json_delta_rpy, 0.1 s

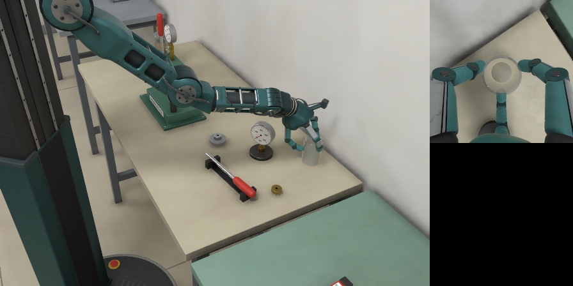R 640 325 71, 49 7 -87, -31 -92 -25, 59, tips 0 -37 153, 33 19 153, -33 19 152. Base. Camera 607 -807 896, -19 77 -60, 97 24 0

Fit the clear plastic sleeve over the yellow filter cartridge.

{"arm": {"position": {"x": 0.2, "y": 0.7, "z": 6.7}, "grip": 0.28, "thumb": {"thumb_x": 0.0, "thumb_y": 4.0, "thumb_z": -0.9}, "index": {"index_x": -5.3, "index_y": -3.2, "index_z": -1.8}, "middle": {"middle_x": 5.3, "middle_y": -3.2, "middle_z": -1.8}}}
